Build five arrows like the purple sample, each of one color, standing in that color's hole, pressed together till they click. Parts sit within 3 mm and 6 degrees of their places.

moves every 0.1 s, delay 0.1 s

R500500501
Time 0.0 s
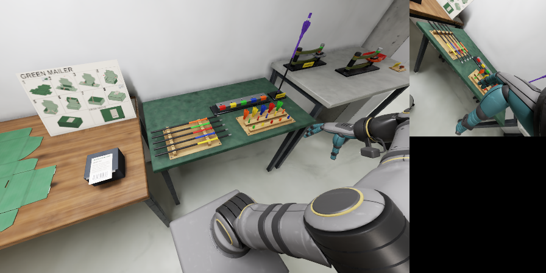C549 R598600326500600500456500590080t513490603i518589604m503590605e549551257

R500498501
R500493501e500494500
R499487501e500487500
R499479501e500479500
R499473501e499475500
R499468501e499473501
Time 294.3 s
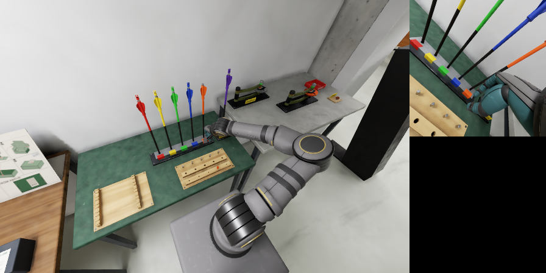C549 R510663382499600501458499591008t513525605i513554606m506537562e577587309

R521557472500499499500e518532488
R525548463e523527475
R528541457499499500500e524523466
R526542459
R521546467499499500500
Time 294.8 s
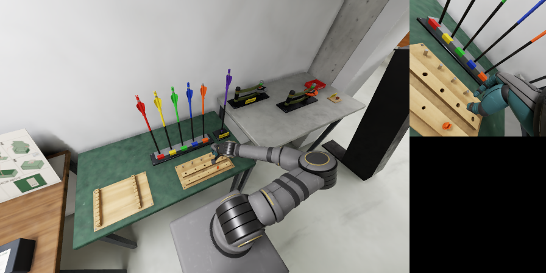C549 R519685368500600501457499590008t513525605i513554606m506537562e585599304

R513542480
R506531491
R502517497
hold
hold
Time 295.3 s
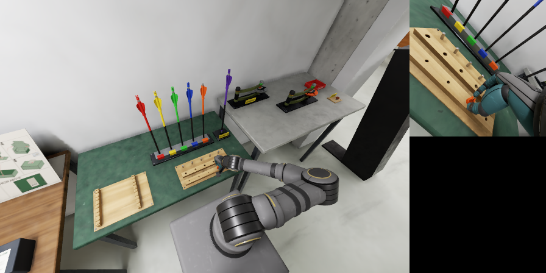C549 R524698361500600500456500590008t513525605i513554606m506537562e589610296

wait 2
Rt500506500i501494500
hold
Rt500506500i501494500
Rt500506500i501494500
Rt500506500i501494500
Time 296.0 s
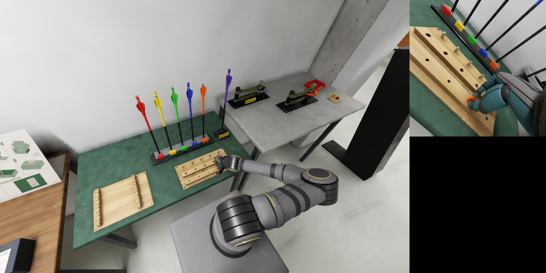C549 R524698361500600500456500590001t513530605i513549606m506537562e589611296

Rt500504498i500495498
Rt501504498i501495498m500500498
Ri501495498m500500497
R499498501i501497498
R499493500i500498498m500500497
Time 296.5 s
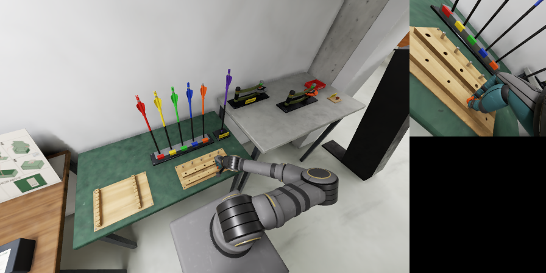C549 R524698362500600500456500590000t513530605i514546606m506537561e589611296

R499485500
R500477500
R498466504
R495455511
R489451523
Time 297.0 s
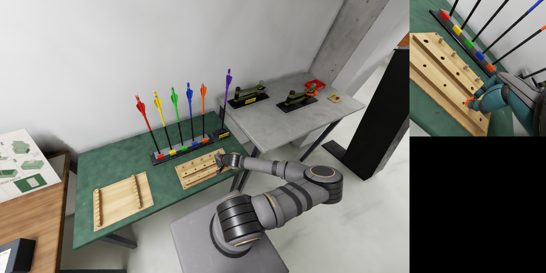C549 R524692362500600500456500590000t513529605i514545606m506537558e589605296

R484455537
R480458546
R479457548
R481450542
R485444533e481474509
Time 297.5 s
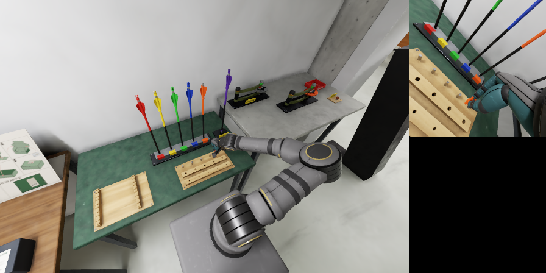C549 R518674375500600500456500590000t513529605i514545606m506537558e581589305

R489438524e488478499
R493435517e494483493
R496433512e497485490
R498432509e498487490
R498432507e497488492
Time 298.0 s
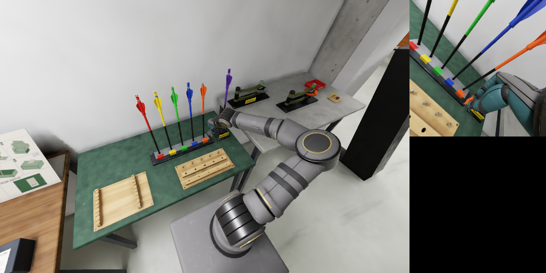C549 R513649386500600500456500590000t513529605i514545606m506537558e576579306

R499432507e496489494
R499433506e494489497
R499433506e493490499
R499432505e490489501
R500432505e488488503
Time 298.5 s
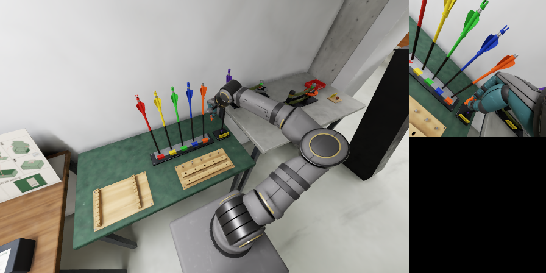C549 R513621388500600500456500590000t513529605i514545606m506537558e574575303

R499432506e484487506
R498433510e480487511
R493441519
R486453533
R479470546
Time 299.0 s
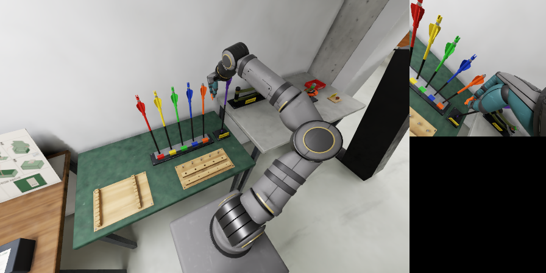C549 R513596391500600500456500590000t513529605i514545606m506537558e567570307

R474487556
R475499553
R480505542
R487505527
hold
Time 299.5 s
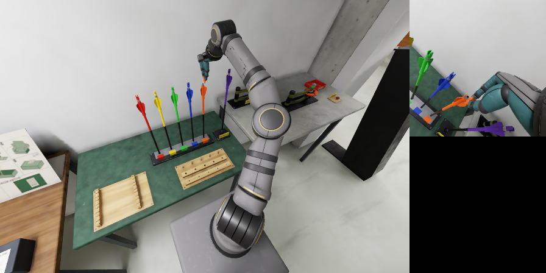C549 R503586411500600499456501590000t513529605i514545606m506537558e546572323

R498501506
hold
hold
hold
R501504503501502500500
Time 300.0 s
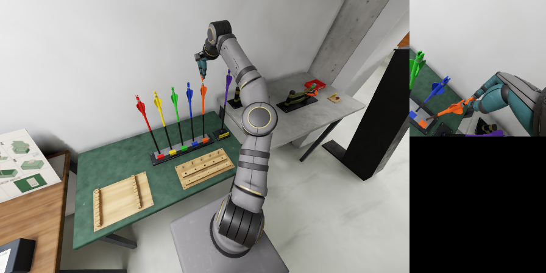C549 R501587414500600500456500590000t513529605i514545606m506537558e541573326

R501507504502504501500
R502510504502504501500
R501509502e510504499
R500509501
R500509500
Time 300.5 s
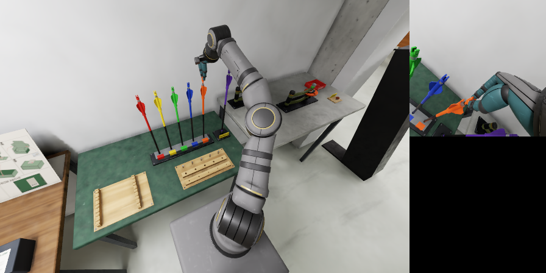C549 R502590415499600502460498592000t513529605i514545606m506537558e544574325

R501508500
R503507500
R503506500
R503506500
hold
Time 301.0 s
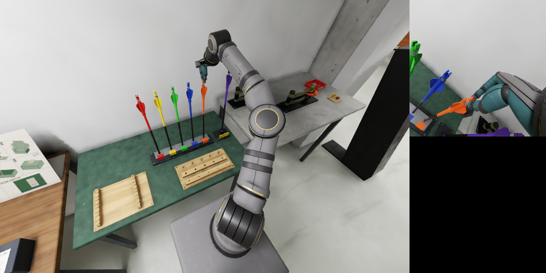C549 R502593415499600502460498592000t513529605i514545606m506537558e546575325

hold
R501501501
R500499501
hold
hold
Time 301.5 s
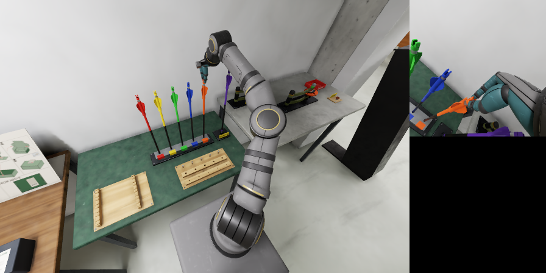C549 R503593415499600502460498592000t513529605i514545606m506537558e547575325

hold
Rt501505498i500499499
Rt500502500i500499500
R500499500t500499500i500501500
Rt500499500i500502500
Rt500498500i499503501
Rt500498500i499504501
Rt500498500i499505501
Rt500499500i499505500m500500501
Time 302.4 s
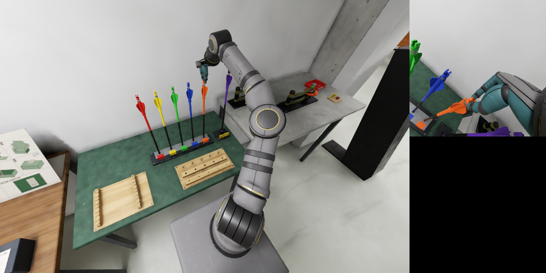C549 R503593415499600502460498592004t512525605i513547606m506537558e547575325

Rt501502499i500503499m500500502
Rt500504499i500502499m500500503
Ri500501499m500500503
Rt500503500
hold
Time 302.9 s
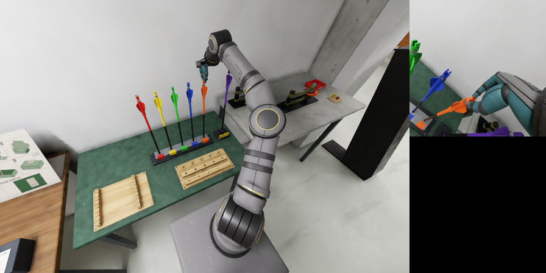C549 R503593415499600502460498592002t513528605i513550606m506537561e547575325

hold
Rm499500501
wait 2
R500500502
R500500503
R499500504
R498500504
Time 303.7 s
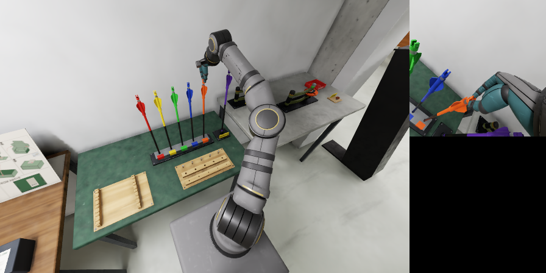C549 R503593416499600502460498592001t513529605i513550606m505537562e546575325

hold
hold
hold
R501499499
hold
hold
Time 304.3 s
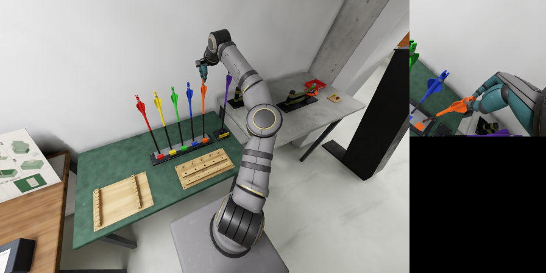C549 R503593417499600502460498592001t513529605i513550606m505537562e545575326

R500500500
hold
hold
Rt500495500i500504500
Ri500505500
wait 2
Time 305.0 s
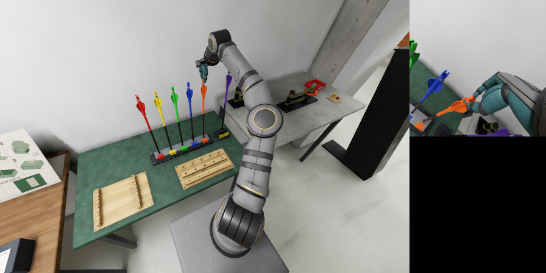C549 R503593417499600502460498592007t513526605i513553606m505537563e545575326

hold
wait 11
R500494500
R502487499
R513477498500499500500
R527472496499498500500
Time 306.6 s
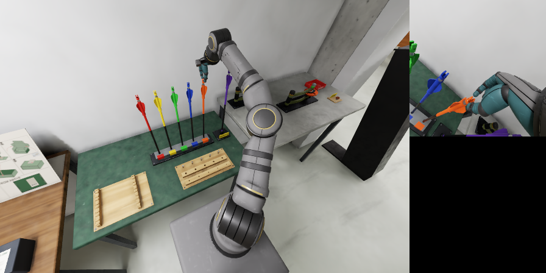C549 R503592417499600502460498591008t513525605i513554606m505537563e545575326

R544477494499497499500
R553486492498497499500
R543494494499497499500
hold
hold
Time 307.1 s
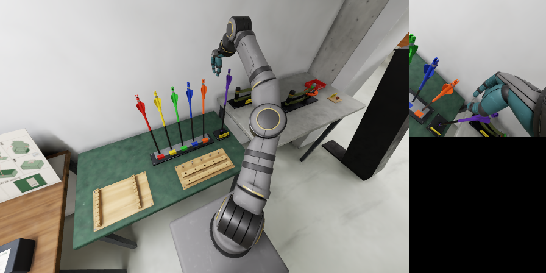C549 R518584414500600500457500590008t513525605i513554606m505537563e547573324

hold
R500500500
hold
R498500489
R494499468e534491474
R491500448e548485457
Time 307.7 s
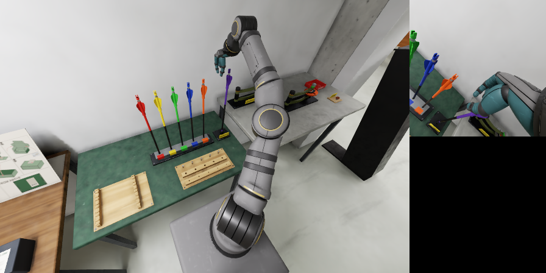C549 R520584414500600500456500590008t513525605i513554606m505537563e549573323

R489500434e548483448
R488501429e540483445
R487502428e532487445
R489502438e524492454
R492501460
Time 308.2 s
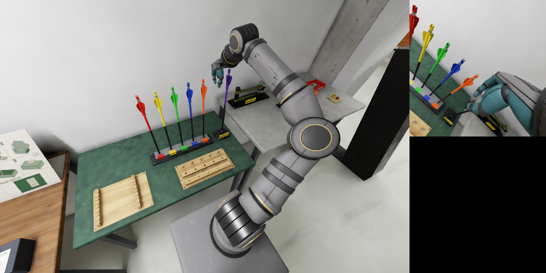C549 R516584389500600501456499590008t513525605i513554606m505537563e566567304

hold
R498500496
R500500500499500500500
hold
hold
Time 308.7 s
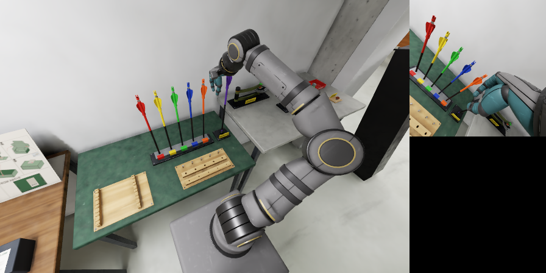C549 R514584379500600501456500590008t513525605i513554606m505537563e570566297

hold
hold
hold
hold
hold
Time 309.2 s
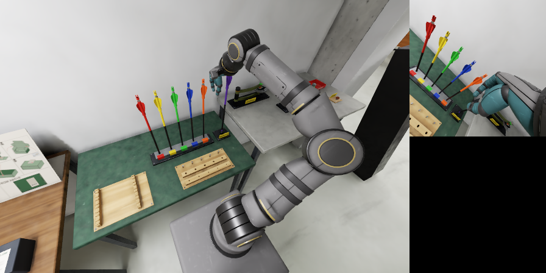C549 R515584379500600500456500590008t513525605i513554606m505537563e570566297

hold
hold
hold
hold
hold
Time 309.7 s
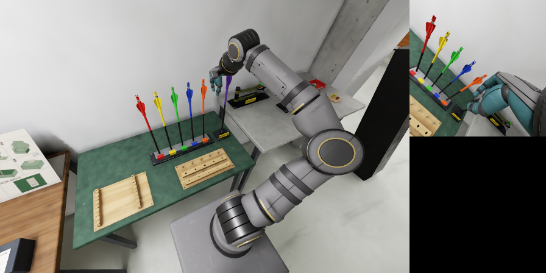C549 R515584379500600500456500590008t513525605i513554606m505537563e570566297

done
